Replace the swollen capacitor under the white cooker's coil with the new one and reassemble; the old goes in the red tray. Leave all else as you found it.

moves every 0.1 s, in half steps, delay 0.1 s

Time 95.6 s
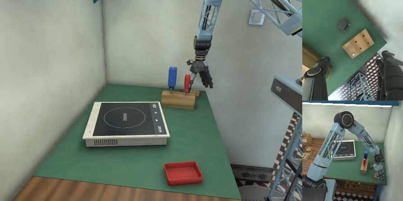C525 R578620559505600503584494554152t500412678i530593678m500587679r470593678e575462482

Ri500497501r500497501
R514492501499494501500t500501499i500493501m500497500r500493501
R540478499497482503500t500506499i500491500m500493500r500491500
R569462499497468506500t500509499i500490500m500490500r500490500
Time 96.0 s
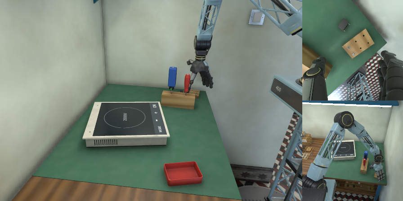C525 R582618559504600503580495559152t500411676i530586678m500586678r470586678e579459484

R591448499494456508500t500510500i500490500m500490500r500490500
R605442500491450508500t500509500i500490500m500490500r500490500
R609440499490446507500t500508500i500490500m500490500r500490500
R597440485488442505500t500507500i500490500m500489500r500490500
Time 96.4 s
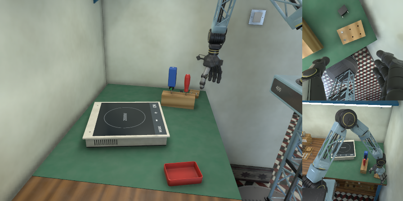C525 R600608559499600499558501581130t500421676i530575678m500575678r470575678e602444490

R581442465486434505500t500506500i500489500m500489500r500489500
R546452440484430503500t500507500i500489500m500488500r500489500
R503468417484432501500t500507499i500489500m500488500r500489500
R464482400486436499500t500508499i500489500m500488500r500489500
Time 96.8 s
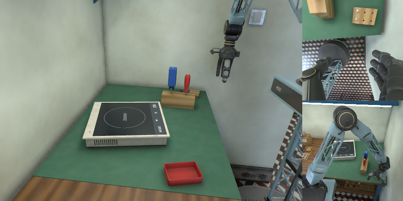C525 R614596549498599489512511599109t500429677i530562678m500561678r470562678e616434485

R442492394487442498500t500509499i500489500m500489500r500488500
R433498396487446498500t500509500i500488500m500489500r500488500
R429502397488450495500t500510500i500488500m500488500r500488500
R429502397489450494500t500511500i500488500m500488500r500489500
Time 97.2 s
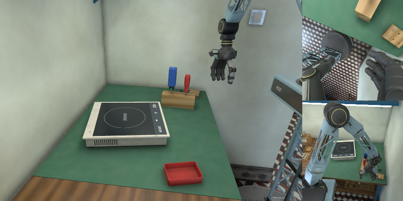C525 R602595526506598481469519593086t500438676i530548678m500547678r470548678e613431475

R430500396490450495500t500511500i500488500m500488500r500489500
R430500396490450495500t500510500i500488500m500488500r500488500
R432500397489450494500t500510500i500488500m500488500r500488500
R432500397490450492500t500511500i500494500m500495500r500494500
